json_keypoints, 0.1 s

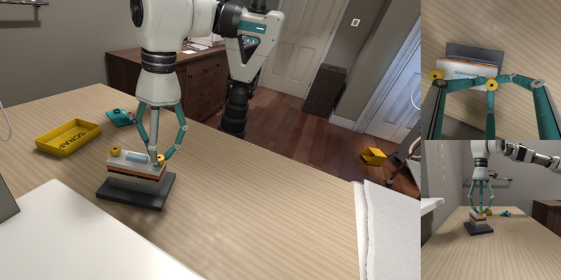R 711 -33 894, 0 0 -100, 15 99 0, 19, tips 0 -15 198, 15 7 199, -14 7 199. Base. Camera 1042 173 1214, -80 -22 -55, -35 93 14
{"arm": {"points": [711.0, -33.4, 1014.0, 708.2, -52.4, 894.0, 714.1, -14.2, 894.0], "thumb": [0.0, -14.5, 197.9], "index": [15.1, 7.3, 198.7], "middle": [-14.1, 7.2, 198.5]}, "base": [0.0, 0.0, 0.000]}

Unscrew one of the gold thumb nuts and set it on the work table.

{"arm": {"points": [710.6, -31.5, 1014.7, 716.1, -41.7, 894.6, 705.0, -20.6, 894.7], "thumb": [0.0, 1.2, 192.1], "index": [-8.9, -5.8, 188.6], "middle": [10.9, 1.2, 189.5]}}
